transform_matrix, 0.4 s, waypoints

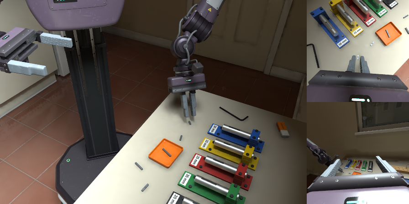R 388 -68 321, 45 89 -7, 89 -45 -2, 110. L 339 289 37, 50 0 -86, 0 -100 0, 14. Camera 945 -1 606, -75 21 -62, 27 96 0
right matrix: 0.053 0.892 0.450 0.388 0.054 -0.452 0.890 -0.068 0.997 -0.023 -0.072 0.321; gripper: 0.110
left matrix: 0.864 0.001 0.503 0.339 0.002 -1.000 -0.001 0.289 0.503 0.002 -0.864 0.037; gripper: 0.014

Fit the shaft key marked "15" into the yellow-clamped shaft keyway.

right matrix: 0.052 0.892 0.450 0.388 0.053 -0.452 0.890 -0.068 0.997 -0.022 -0.071 0.321
left matrix: 0.866 -0.078 0.494 0.351 -0.067 -0.997 -0.040 0.288 0.496 0.001 -0.868 0.019
